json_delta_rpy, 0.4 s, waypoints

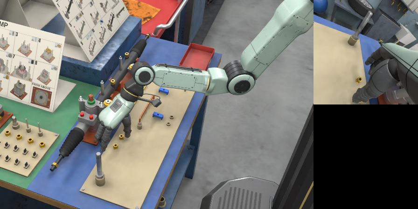R 626 323 951, 2 3 -100, 57 82 3, 73, tips 19 3 151, 24 112 152, 6 78 139, -13 48 80. Camera 276 1249 2034, 16 -72 -68, -96 -26 5

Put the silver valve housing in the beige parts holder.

{"arm": {"position": {"x": 0.0, "y": 0.0, "z": 0.1}, "grip": 1.00, "thumb": {"thumb_x": 0.8, "thumb_y": -15.7, "thumb_z": -3.6}, "index": {"index_x": 6.0, "index_y": 13.0, "index_z": -3.0}, "middle": {"middle_x": 2.9, "middle_y": 46.9, "middle_z": 10.5}, "ring": {"ring_x": 0.0, "ring_y": -0.5, "ring_z": 0.0}}}
